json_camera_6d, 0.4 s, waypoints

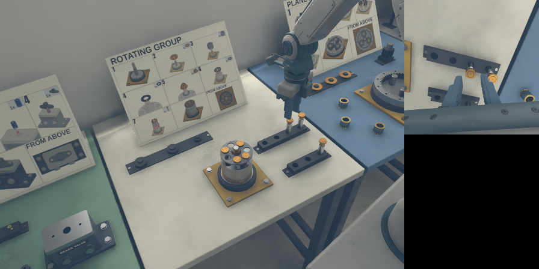R 270 -69 959, 10 72 69, 69 -55 47, 31. Camera 746, -10 -72 -69
{"arm": {"position": [0.270, -0.069, 0.959], "rotation": [-0.718, -0.426, 0.550, 0.689, -0.550, 0.472], "gripper": 0.031}}

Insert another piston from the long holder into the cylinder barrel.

{"arm": {"position": [0.270, -0.052, 0.977], "rotation": [-0.718, -0.427, 0.550, 0.689, -0.550, 0.472], "gripper": 0.031}}
